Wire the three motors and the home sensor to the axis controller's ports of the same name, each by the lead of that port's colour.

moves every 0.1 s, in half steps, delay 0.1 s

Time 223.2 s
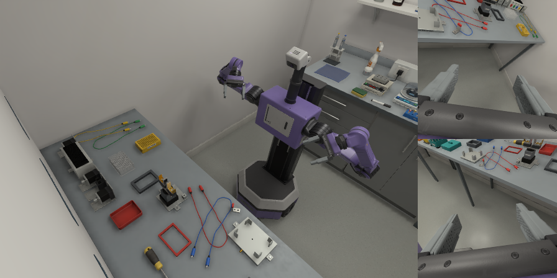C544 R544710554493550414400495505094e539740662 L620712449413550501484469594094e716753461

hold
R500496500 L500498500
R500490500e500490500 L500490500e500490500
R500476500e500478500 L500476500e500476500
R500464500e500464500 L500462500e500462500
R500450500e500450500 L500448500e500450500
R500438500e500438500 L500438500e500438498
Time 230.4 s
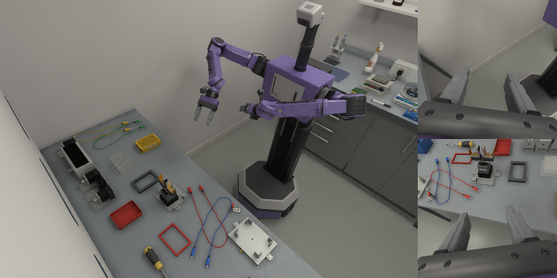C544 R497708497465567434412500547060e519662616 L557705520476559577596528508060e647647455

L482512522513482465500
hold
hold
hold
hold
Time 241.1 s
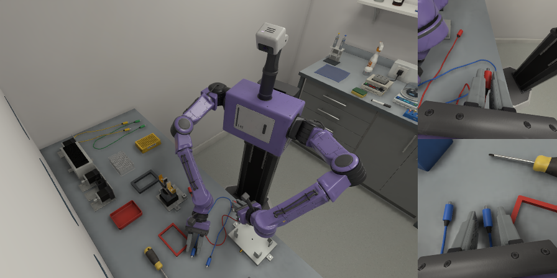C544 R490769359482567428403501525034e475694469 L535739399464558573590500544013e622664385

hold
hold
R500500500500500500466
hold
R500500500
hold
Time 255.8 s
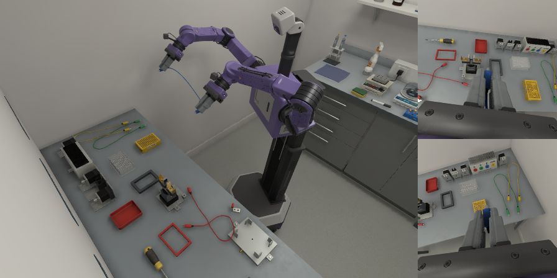C544 R445669562438567459445500583014e536656641 L493668472433559455445500583013e589626436

R500498496 B501500488
L501500492 B506500500
R497500490 B516501507
B528501510
B538501512
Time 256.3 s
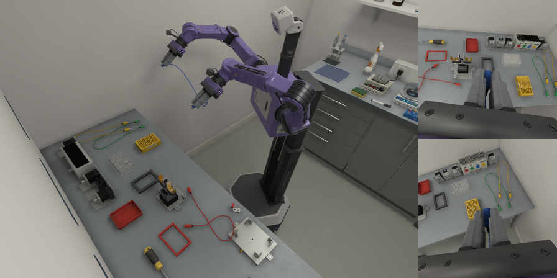C544 R445668569436567462449500586014e538656644 L489667476430559458449500586013e582626437

B547501513
B556501517
B563501520
B567502522
R498502494 B570502523
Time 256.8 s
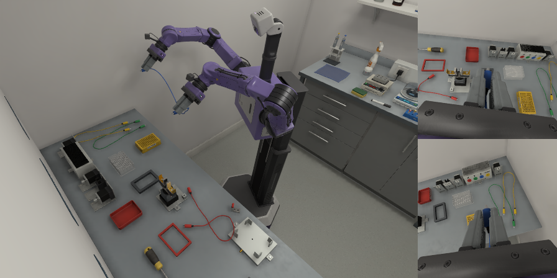C544 R418668554438567458444500583014e507656634 L468667464433559455444500583013e563626430

B571502522
B571501521
B568502522
B563501521
B557501519
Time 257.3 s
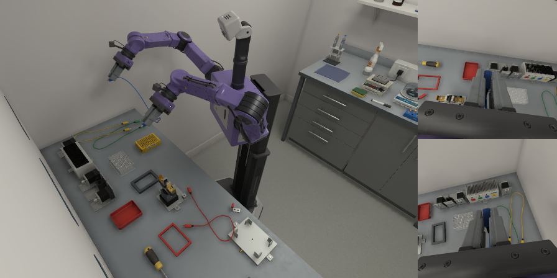C544 R381669529442567454437500578014e464656617 L438668444437559449437500578013e537626418

R506496502 B549501515
B541501514
B530501509
B519500505
B508500502
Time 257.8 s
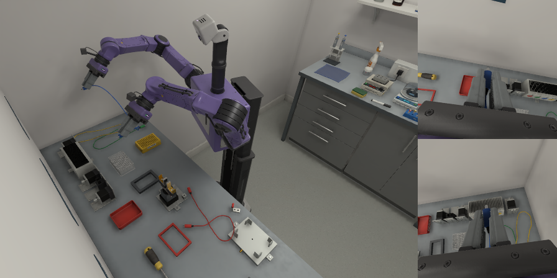C544 R358669511445567451433500574014e437656604 L420668429440559446433500574013e520626409

L508496505
hold
hold
hold
hold
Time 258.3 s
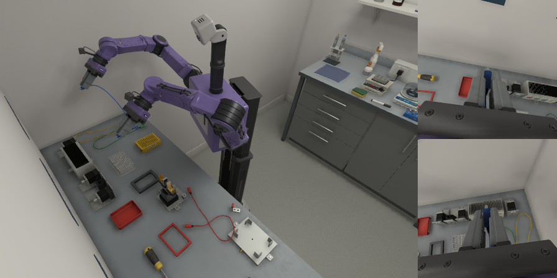C544 R358668511445567450433500574014e435656603 L420667430440559446433500574013e519626409

hold
hold
hold
hold
hold
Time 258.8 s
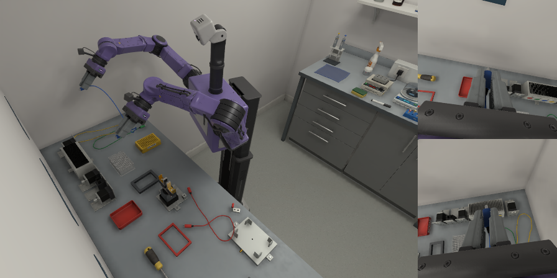C544 R358668510445567450433500574014e435656603 L419668429440559446433500574013e519626409

hold
hold
hold
hold
hold
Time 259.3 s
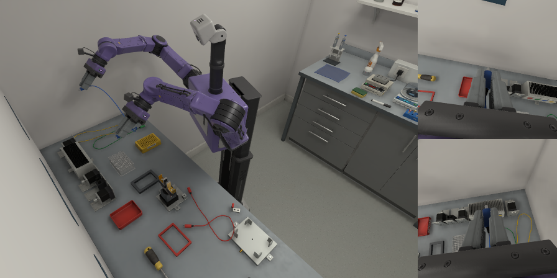C544 R357668510445567450433500574014e435656603 L419668429440559446433500574013e519626409

hold
hold
hold
hold
hold
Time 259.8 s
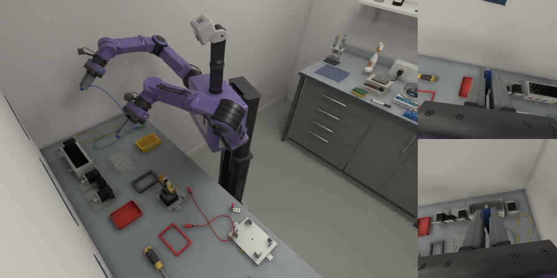C544 R357668510445567450433500574014e435656603 L419668429440559446433500574013e519626409

hold
hold
hold
hold
hold
